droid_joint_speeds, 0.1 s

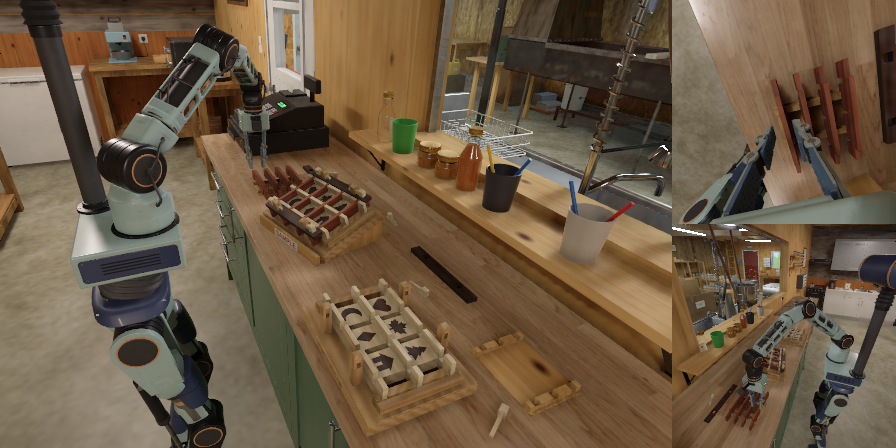R joints -33 49 29 75 -24 62 -23, 410 461 101, -1 0 -100, 100 -2 -1, 32. Torso joints 442. Base. Camera 88 -966 650, 36 79 -49, 92 -40 2

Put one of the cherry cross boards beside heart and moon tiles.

[0.00, 0.00, 0.00, 0.00, 0.00, 0.00, 0.00, 0.77, 0.000, 0.000, 0.000, 0.00]
